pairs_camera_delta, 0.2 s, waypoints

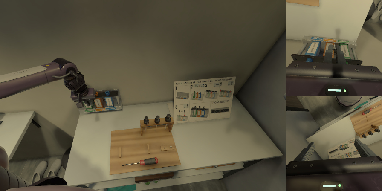R 389 13 280, 0 68 73, -96 -20 19, 110. L -308 46 753, -2 52 86, -99 12 -10, 9. Base. Head 16 47. Camera 813, 0 -68 -73

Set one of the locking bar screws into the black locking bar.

R: position x=+1 y=+0 z=+0 rotation rx=+0.1 ry=+0.0 rz=+0.0 | L: position x=-52 y=-28 z=+19 rotation rx=+0.2 ry=-0.7 rz=-0.3 grip=-9 | base forward=+0 left=+0 turn_left=+0.0 | head pan=-0.2 tilt=+0.0
